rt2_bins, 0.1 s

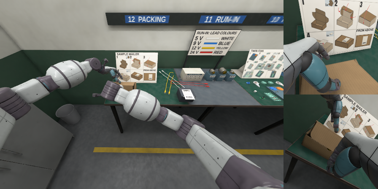R 667 166 112, 9 -1 -100, 100 -3 9, 0, tips 21 49 152, 25 66 155, 9 55 86. L 874 197 129, -21 -58 -79, -97 5 23, 46, tips 27 -18 152, 22 -115 155, 8 -54 93. Base. Head 0 46. Camera 193 0 647, 70 0 -72, 0 -100 0

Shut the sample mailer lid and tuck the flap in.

0 128 128 128 128 128 128 255 128 128 128 128 128 128 128 128 128 128 128 128 128 128 128 149 127 130 128 128 128 128 128 128 128 128 128 128 128 128
